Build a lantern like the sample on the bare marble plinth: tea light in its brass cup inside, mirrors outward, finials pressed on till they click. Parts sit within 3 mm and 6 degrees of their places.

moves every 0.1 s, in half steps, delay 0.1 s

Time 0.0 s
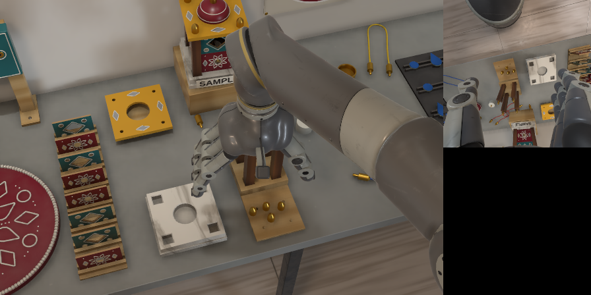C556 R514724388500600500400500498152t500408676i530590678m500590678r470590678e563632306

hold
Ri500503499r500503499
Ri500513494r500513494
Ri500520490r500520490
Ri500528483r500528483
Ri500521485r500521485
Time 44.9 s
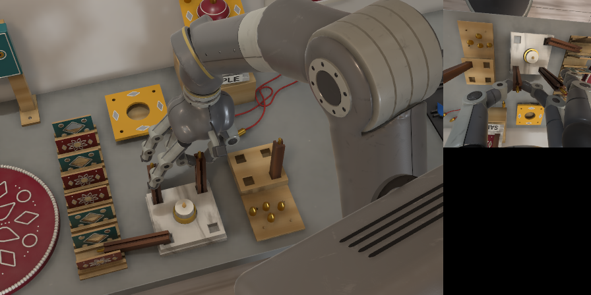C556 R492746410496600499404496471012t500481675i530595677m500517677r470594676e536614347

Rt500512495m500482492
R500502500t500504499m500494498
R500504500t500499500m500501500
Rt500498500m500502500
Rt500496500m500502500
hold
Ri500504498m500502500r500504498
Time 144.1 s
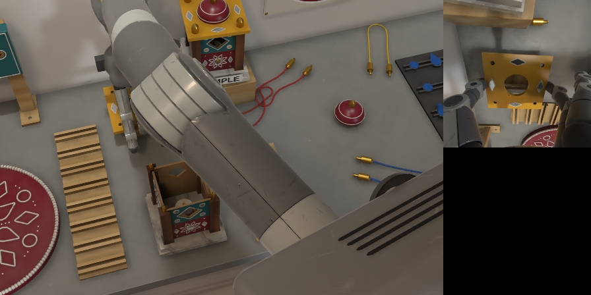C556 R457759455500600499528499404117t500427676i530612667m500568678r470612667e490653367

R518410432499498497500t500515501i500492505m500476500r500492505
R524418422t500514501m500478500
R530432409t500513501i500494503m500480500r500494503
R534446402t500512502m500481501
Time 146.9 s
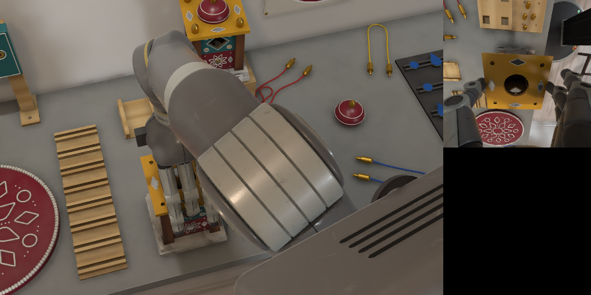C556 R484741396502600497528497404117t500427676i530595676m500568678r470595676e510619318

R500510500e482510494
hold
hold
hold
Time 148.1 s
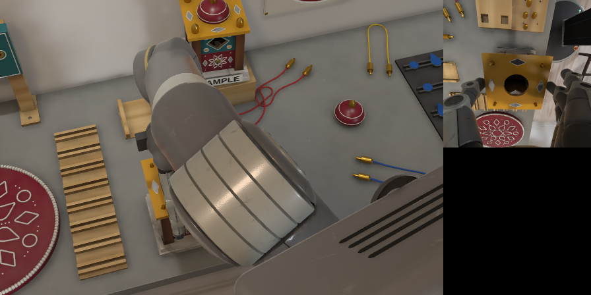C556 R484743396502600498529497404127t500422676i530595676m500572678r470595676e506622317

R502498501t500499500i500520487r500520487
R502484501i500515489r500515489e497502489
R503470502500498500500i500513489m500496500r500513489e497502482
R521464512500496500500t500508500i500509493m500488500r500509493e509494496
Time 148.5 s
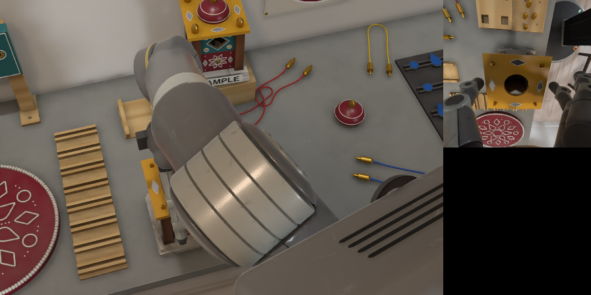C556 R484740396502600498529497404135t500419676i530618662m500578678r470618662e505622314

R547466531498494499500t500509500m500488500e524486518
R574472552497494501500t500509500m500488500
R591480562497494501500t500507500m500488500
R598492566498494499500t500506500m500488500
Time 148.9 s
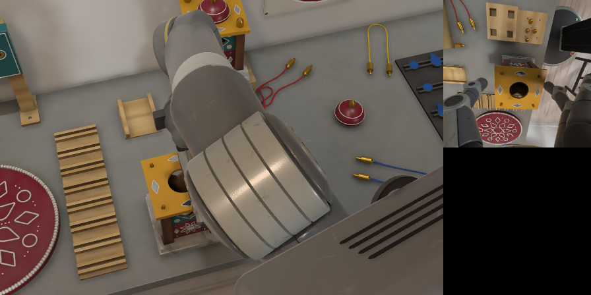C556 R496733404501600497533496406112t500428676i530625656m500564678r470625657e511618322

R597504568498496499500t500507500m500488500
R595516567500496500500t500508500m500488500e487514566
R594524566t500510500m500488500e487520571
R590530564501498498500t500510500m500488500e492524578
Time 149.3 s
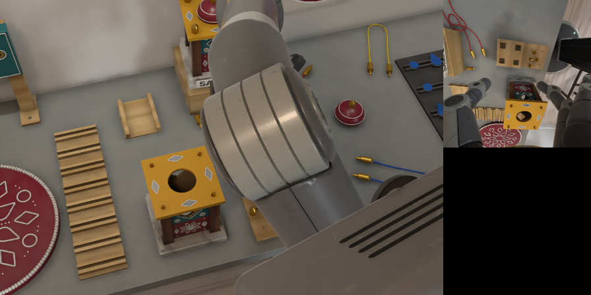C556 R521736421501600495537495407086t500437676i530625657m500547678r470625657e510621337

R588538564501498498500t500510500m500488500
R588546564t500510500m500488500
R589550563502498501500t500509500m500488500
R588550564t500511500m500488500
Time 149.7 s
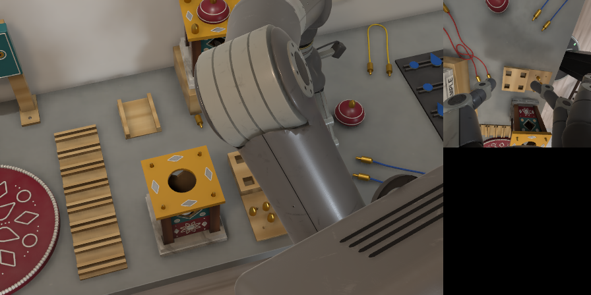C556 R538744434502600495538494408064t500447676i530625657m500534678r470625657e510629358

R589550565t500512500m500494500
R591544566t500512500m500495500
R592538565503500499500t500512500m500496500
R583528560t500513499
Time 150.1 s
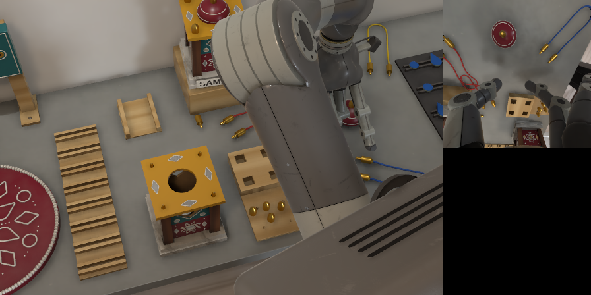C556 R558755448502600494539494408042t500460676i530625657m500525678r470625657e517639379

R570518550t500513499
R549510535t500504499i500499501m500493498r500499501
R531504522t500502500i500499500m500499500r500499500
R513502510t500502499m500498499
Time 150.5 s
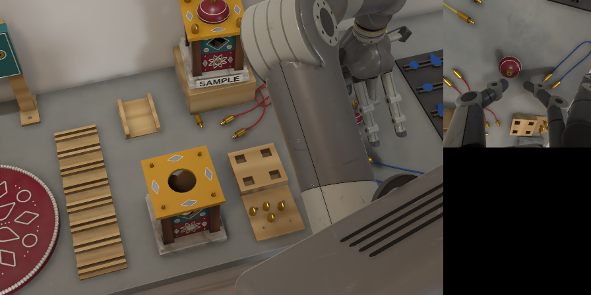C556 R573759458502600495539495408026t500470676i530624658m500520677r470624658e524645388

R502500504t500510497i500498502m500489496r500498502
Rt500504500i500503497m500502500r500503497
Rt500501500m500500501
Rt500499502i500505496m500508503r500505496
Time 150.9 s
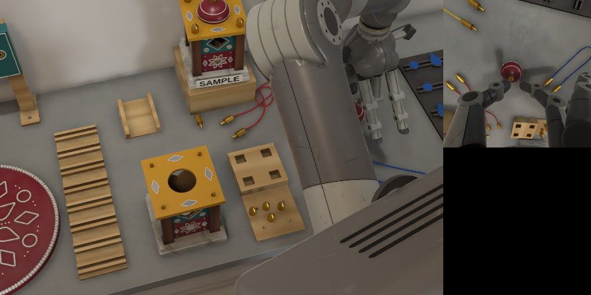C556 R573759459502600495539495408018t500476675i530621661m500517676r470621661e524646388

R497500505t500500501
R496502511
R495508513
R495514513
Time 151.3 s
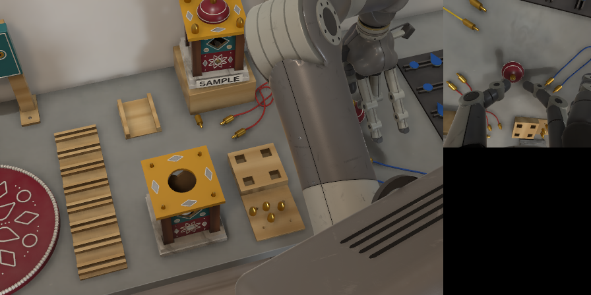C556 R572760461502600496539495408024t500475676i530625657m500522678r470625657e524647389

R498516508
R499514502
R500516500
R500520500
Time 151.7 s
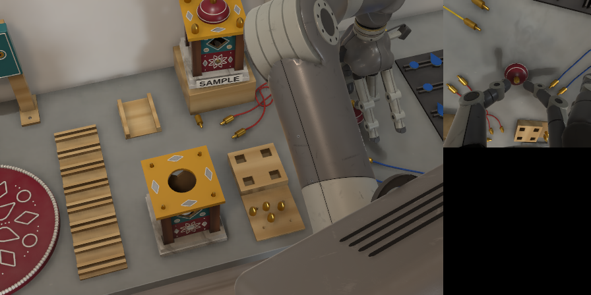C556 R572763462502600495539495408024t500475676i530625657m500522678r470625657e524649391

R500518500
R500512500t500502500m500497500
R500508500t500505500m500494500
R500506500
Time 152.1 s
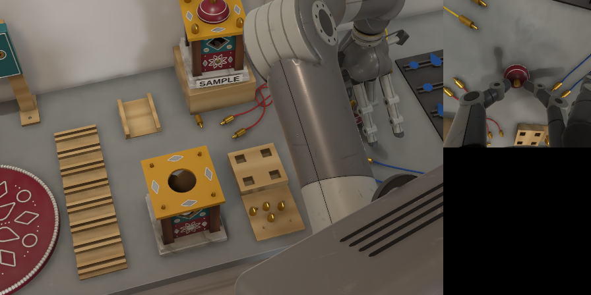C556 R572766462502600496539495408022t500476676i530625657m500521678r470625657e523651392

Rt500505500m500494500
Rt500505500m500495500
Rt500505500
R500500500t500501499m500496498
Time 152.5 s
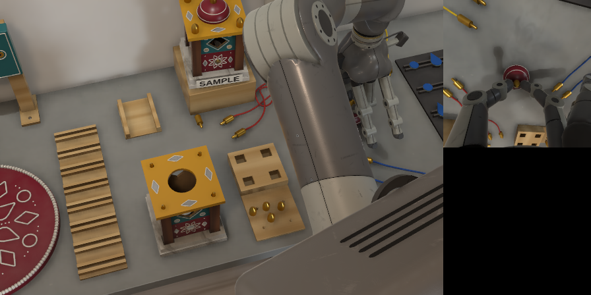C556 R572767462502600496539495408011t500481676i530625657m500515679r470625657e523651392

Rt500508496i500496504m500484493r500496504
R498488499t500515493i500493506m500475487r500493506
R493472496t500517493i500493506m500473487r500493506
R474456481t500518492i500492506m500472486r500492506
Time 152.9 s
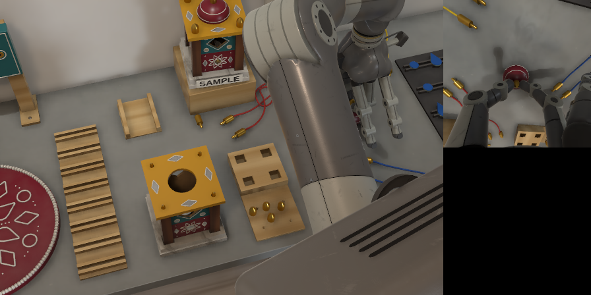C556 R572765462502600496539495408008t500482675i530620661m500513678r470620661e523649391

R449448464498498499500t500519492i500492506m500471485r500492506
R427442451i500492506r500492506
R413442443500498500500t500518492i500492505m500472486r500492505
R411446437i500492505r500492505
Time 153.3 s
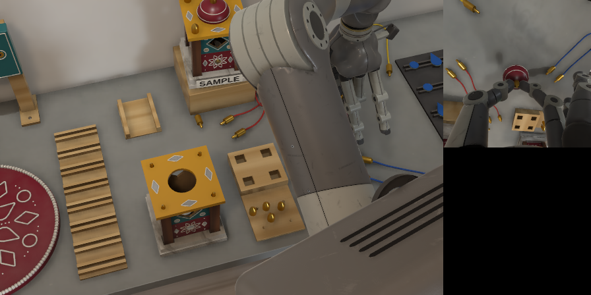C556 R559753453502600496540495408007t500483675i530611668m500513677r470611668e515638376

R411446435497498501500i500493504r500493504
R409448434497496501500i500492504r500492504
R409448434497496501500
R409448434498496499500t500517492i500494503m500473486r500494503
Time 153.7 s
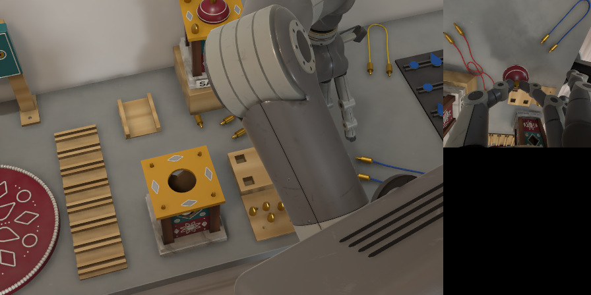C556 R539742439502600497542496409007t500483675i530601673m500513678r470601673e511627355

R409450434498496499500i500494503r500494503
R410454432496494500500e516466417
R413456431496494500500e523468423
R414460432497496501500e521474427
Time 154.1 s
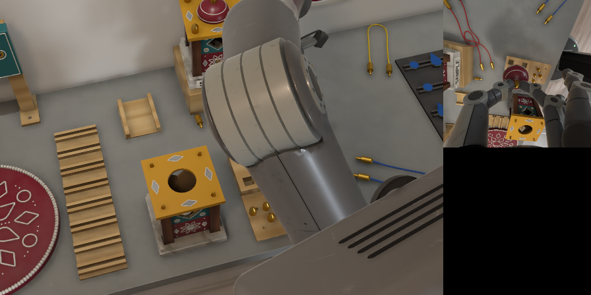C556 R518730422502600496545495411007t500483675i530595676m500513678r470595676e514619335

R411464430498494499500e523480432
R410474427498494499500e519486439
R408486428497494501500e509492448
R412500433497494501500e498498460
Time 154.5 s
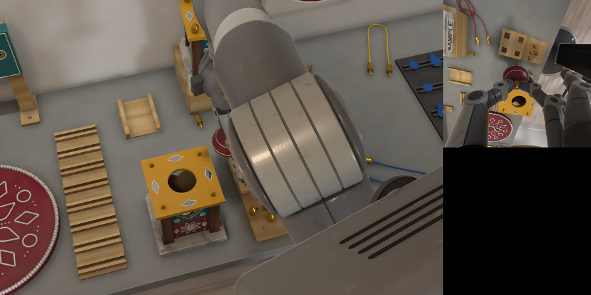C556 R498724406503600496549495413007t500483675i530595677m500513678r470595677e518615321

R424512444
R444516461
R466514476499498502500
R484508488
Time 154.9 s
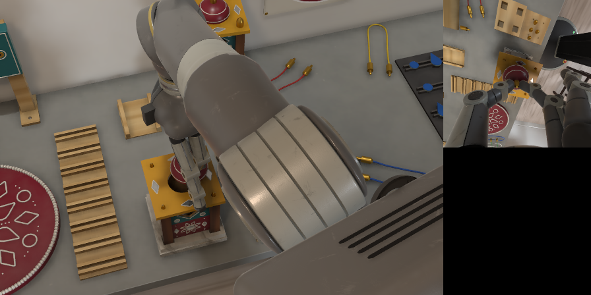C556 R485727397503600496550495414007t500483675i530595677m500513678r470595677e515617316

hold
R500500500500500500500
hold
hold
R500504500
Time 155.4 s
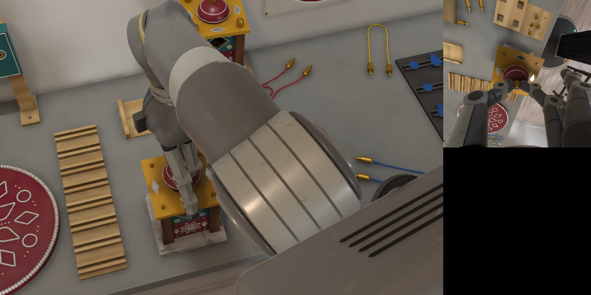C556 R484727396503600496551495414007t500483675i530595677m500513678r470595677e514617315

R500510500497500501500
R498514499497500498500
R500514500498500499500
R500512500
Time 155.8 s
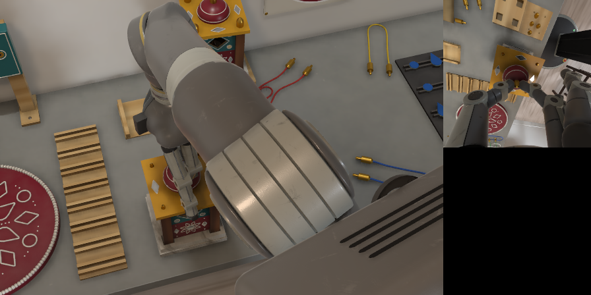C556 R484730396503600494551493414007t500483675i530595677m500513678r470595677e512618316

R500510500
R500506500
R500502500
hold
